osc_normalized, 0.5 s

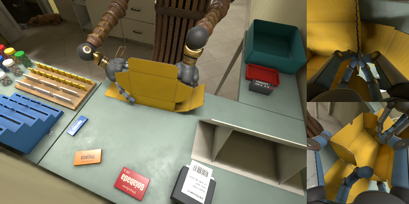R 548 -93 848, -8 83 -56, 100 6 -6, 195, tips 0 -105 178, 90 0 179, -1 110 177, 26 0 114. L 586 118 856, 33 -10 -94, -66 69 -30, 5, tips 0 12 178, 15 0 178, 0 -13 179, -12 0 179. Base. Camera 1060 137 1463, -55 -16 -82, -28 96 1

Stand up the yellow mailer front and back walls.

[0.002, 0.001, -0.001, 0.000, 0.000, 0.000, -0.95, 0.000, -0.249, -0.077, 0.000, 0.000, 0.000, 0.080, -0.004, 0.002, 0.000, 0.000, 0.000, 0.000, 0.000, 0.000, 0.000, 0.000, 0.000, 1.00, 0.000, 0.000, 0.000, 0.000, 0.000, 0.000, 0.000, 0.000, 0.000, 0.000, 0.000, 0.000, 0.000, 0.000, 0.000]
